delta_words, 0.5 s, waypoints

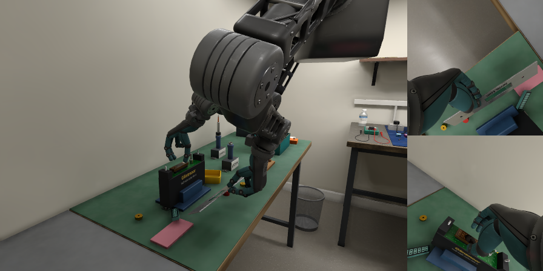R -88 275 788, 0 100 0, -85 0 53, 38, tips 15 21 124, 24 74 125, 7 73 126, -10 40 66. L 84 334 681, -70 54 47, -44 -84 32, 0, tips 17 -40 124, 25 -52 125, 6 -53 125, -10 -43 56. Base. Camera 432, 0 24 97, 100 1 0

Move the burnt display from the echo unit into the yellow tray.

R down 26 tipaway 0 close 14t500507500i500492500m500491500r500500500 L right 0 open 1t501476489i495514493m500509495r500500500
